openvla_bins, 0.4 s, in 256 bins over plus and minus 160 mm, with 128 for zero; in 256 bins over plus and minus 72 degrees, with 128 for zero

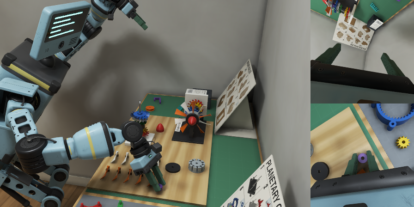R 14 275 1058, 45 88 11, -48 34 -81, 25. L -54 -367 1456, 69 63 35, -11 -39 91, 110. Base. Camera 1503, 2 -92 -39

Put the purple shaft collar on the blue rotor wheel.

125 69 125 128 113 121 0 128 128 128 128 128 128 255 128 128 128
